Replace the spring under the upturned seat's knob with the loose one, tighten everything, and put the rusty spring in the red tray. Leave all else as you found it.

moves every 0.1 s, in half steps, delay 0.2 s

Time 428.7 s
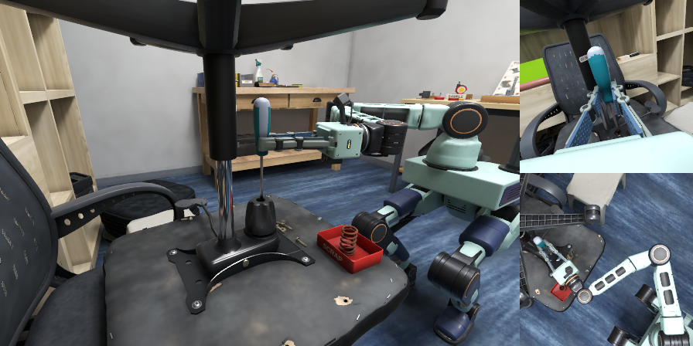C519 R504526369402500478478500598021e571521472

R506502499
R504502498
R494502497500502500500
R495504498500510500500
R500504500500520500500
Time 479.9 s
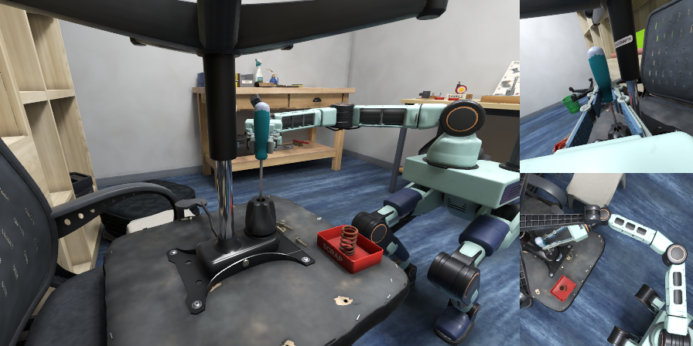C519 R501527372491500400400500509021e580524491

R508504498500548500500
R505504497500548500500
R504504495500548500500e504508503
R503504496500548500500
R503504496500548500500
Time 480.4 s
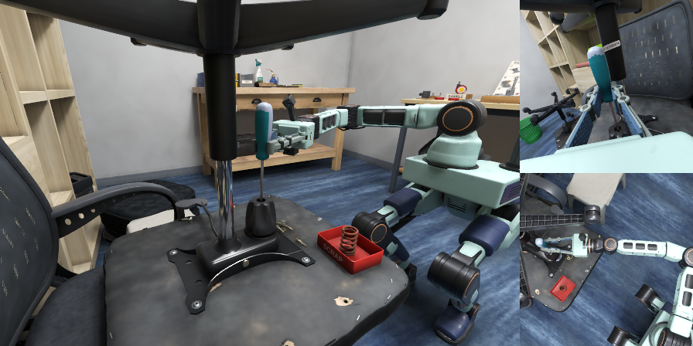C519 R503527371449500414414500551021e590527503

R502504495500548500500
R502502495500548500500
R502502495500548500500
R501502493500548500500
R501502493500550500500
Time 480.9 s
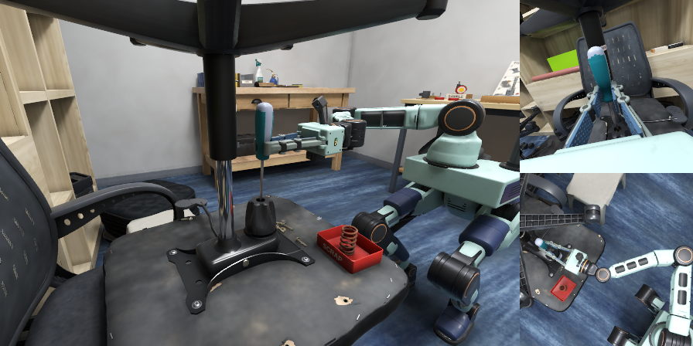C519 R504527370416500446446499584021e583529494

R501502493497548499500
R499500494497548499500
R501500493500542500500
R501500493500536500500
R500494496500520500500
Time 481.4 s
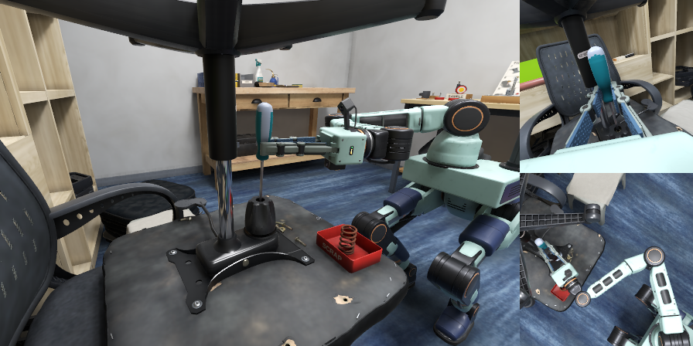C519 R505528369401500488488500599021e569532465

R500488500
R500486504498482501500
R501492506499462503500
R500496509499448503500
R500498509501440502500
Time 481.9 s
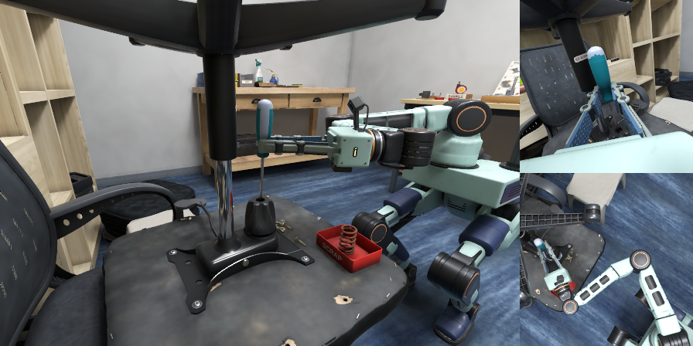C519 R505526368400500500500500600021e567531456

R500500509501438502500
R500500509500436500500
R500500509500436500500
R496500509500436500500
R493500508500436500500
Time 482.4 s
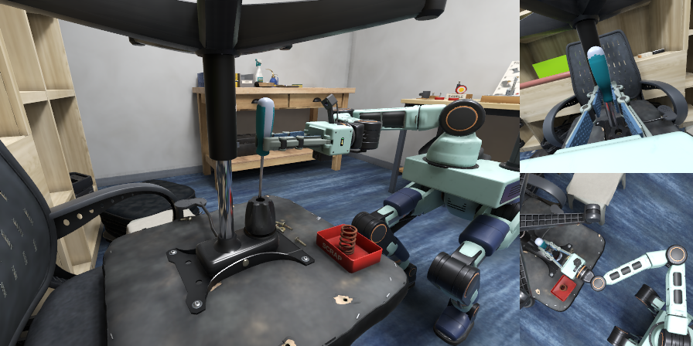C519 R505525370411498454454500589021e582529493

R492498506502436499500
R490498507502436499500
R491498505502438499500
R490498503504440498500
R493496499504446498500
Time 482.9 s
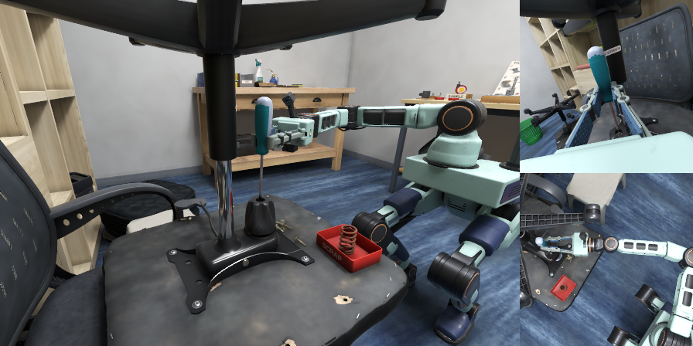C519 R503525372458498409409499542021e590527503

R494496497502454499500
R496498497500472500500
hold
hold
hold
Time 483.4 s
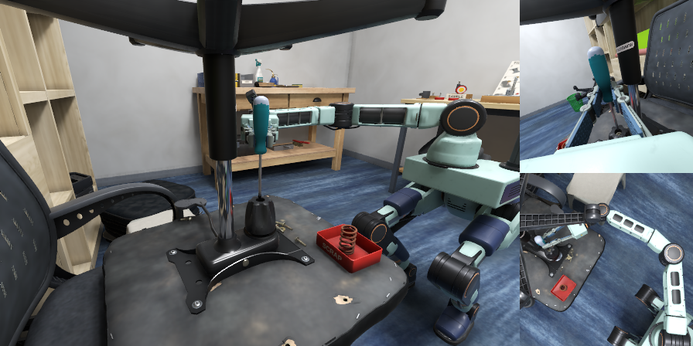C519 R501524372503500400400500497021e576523484

R501512502500506500500
R499522503500512500500
R499516498
R501506493e503512501
R502506499
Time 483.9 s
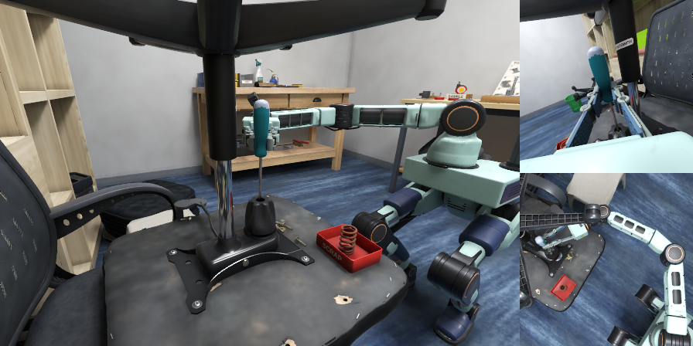C519 R501527372498500400400500502021e578525487

R503506505
R503506501
R502504495502502499500
R503502496502510499500
R502504499500522500500
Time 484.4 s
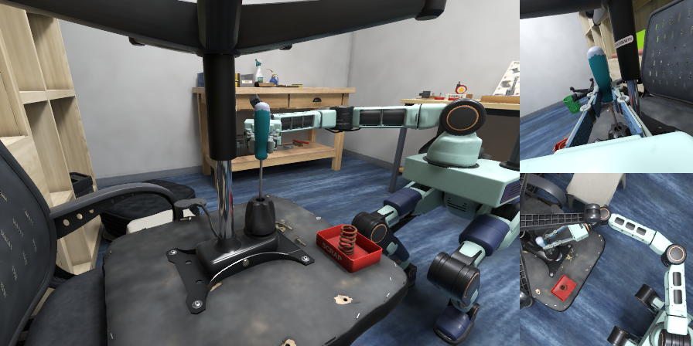C519 R501527372497499400400500503021e579526488

R504506500498536501500
R506506499500544500500
R505506497500546500500
R506506494500550500500
R506506494500550500500
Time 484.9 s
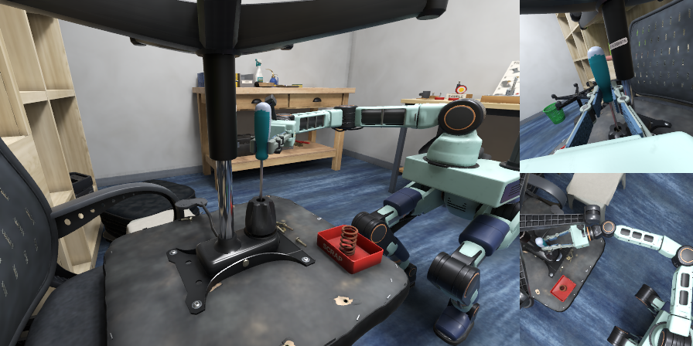C519 R502527372472500404404500528021e586527499

R506504494500548500500
R503504494500548500500e484500483
R502504495500550500500
R502504495500550500500
R502504495498550501500
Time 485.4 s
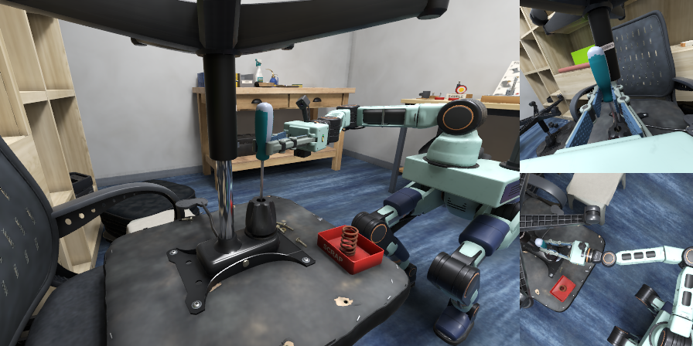C519 R504527370432500426426500568021e589526502

R501502493498550501500
R501502493500550500500
R501502493500550500500
R499502494498550501500
R499502494498544501500
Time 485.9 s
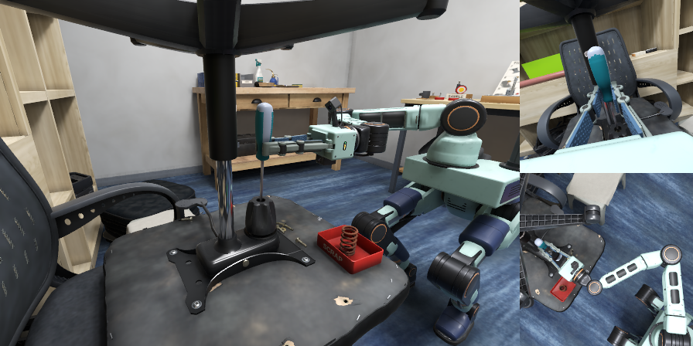C519 R505528369406500465465500594021e576529482

R499500494500536500500
R500494496500520500500
R500490500500504500500
R500488504500480500500
R499492507500462500500
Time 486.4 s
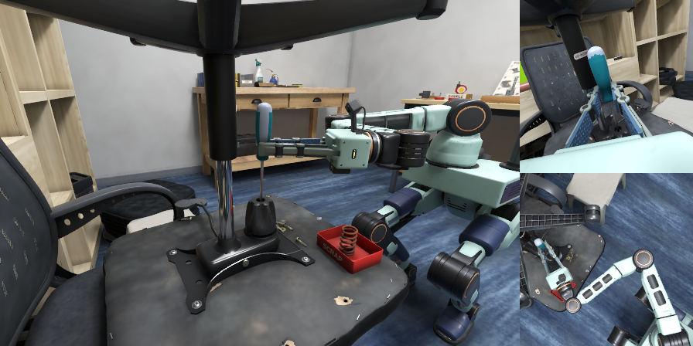C519 R505528368400500499499499600021e567531456

R498494510498448501500
R499498507500440500500
R499500507501436502500
R499500507500436500500
R496498509500436500500
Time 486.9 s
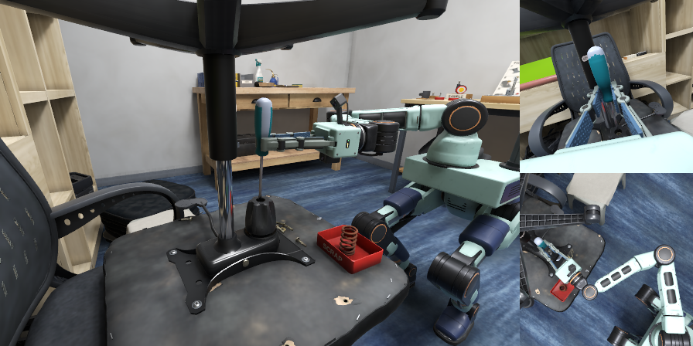C519 R504525369407499465465500593021e576529482

R497498506500436500500
R495498507502434499500
R493498508502434499500
R490496507500434500500
R490498503500436500500
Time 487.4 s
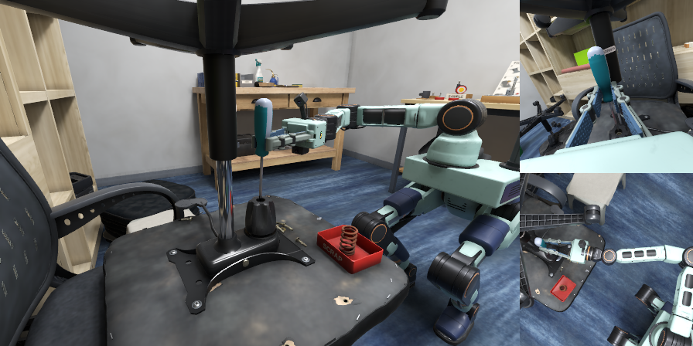C519 R503525371443499418418500557021e590525503

R492498502502440499500e446494427
R493496499502448499500
R495496498500458500500
R499496498500476500500
hold
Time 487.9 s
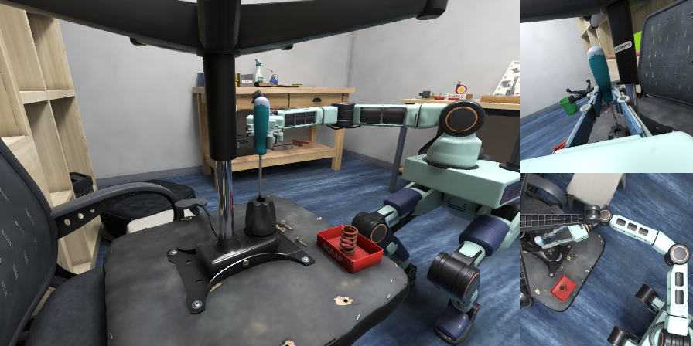C519 R501525372497500400400500503021e578523488

hold
hold
R502512499500510500500
R503522501500518500500
R502516499500514500500
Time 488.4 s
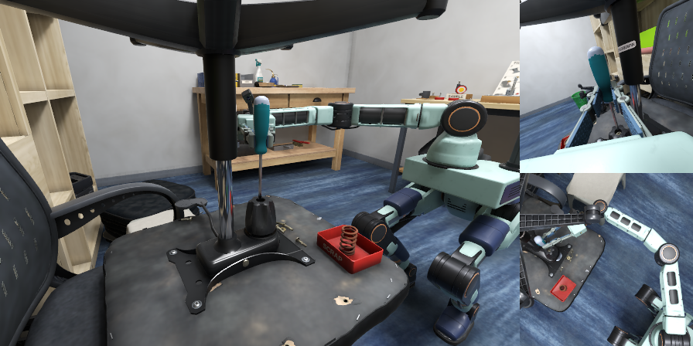C519 R501524372508500400400500492021e575523481

R502506495
R502506499500500500500
R503506505
R503506501
R502504495502502499500
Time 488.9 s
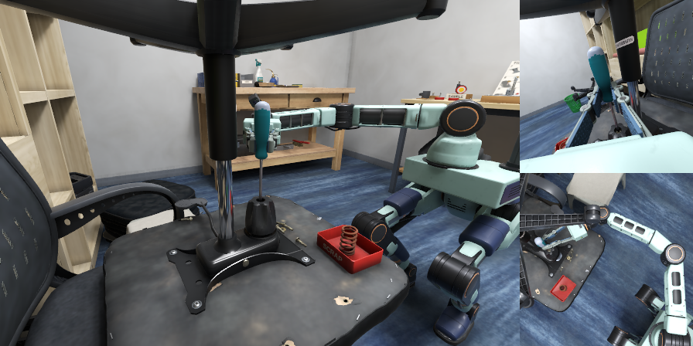C519 R501527372499500400400499501021e578524487

R501502497502510499500
R502504499500522500500
R503506501498536501500
R504506500500544500500
R505506497500548500500
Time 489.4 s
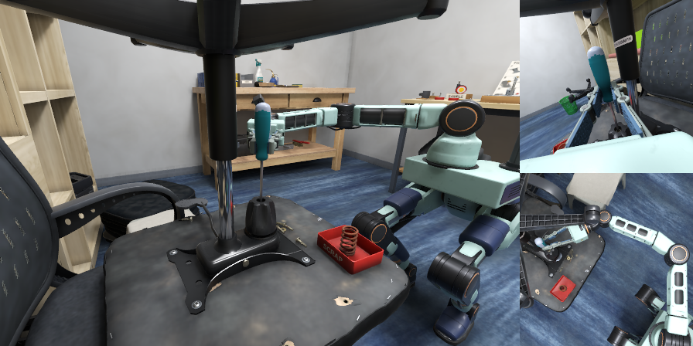C519 R502527371490500401401500510021e581524492

R507506496500548500500
R507506496500548500500
R504504495500550500500e505510504
R504504495500550500500
R503504494500548500500
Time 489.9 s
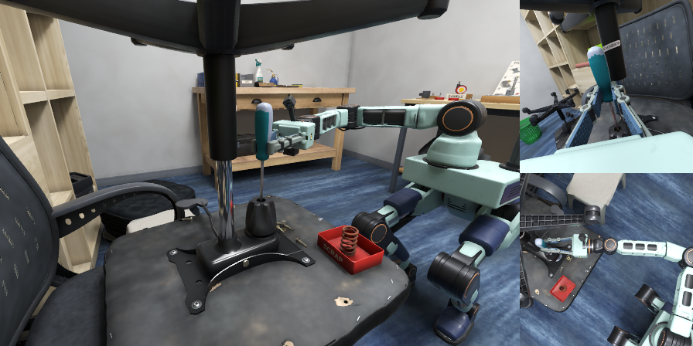C519 R503527371448500415415500552021e590527503

R502504495499548498500e460506451
R502504495500550500500
R503502494500550500500
R501502493500550500500
R501502493500550500500
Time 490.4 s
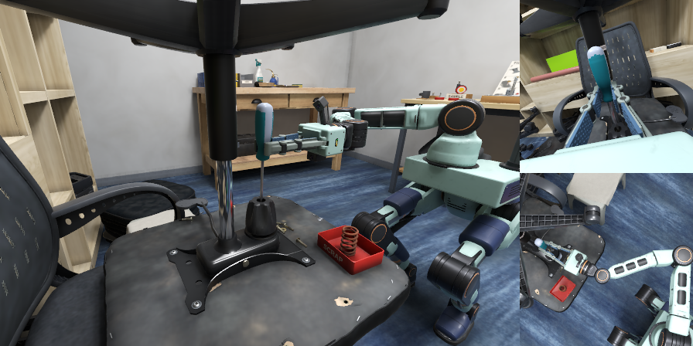C519 R505528370415500447447500585021e582529493

R501502493500550500500
R499502494500544500500
R500500496500534500500
R501496497497520499500
R500490500500504500500
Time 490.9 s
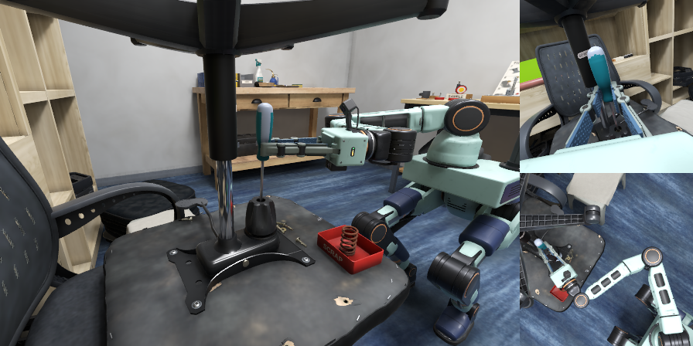C519 R505528368401500489489499599021e569532464

R499486503500482500500
R498490505500462500500
R500494509500448500500
R500496509501440502500
R499498507499436503500
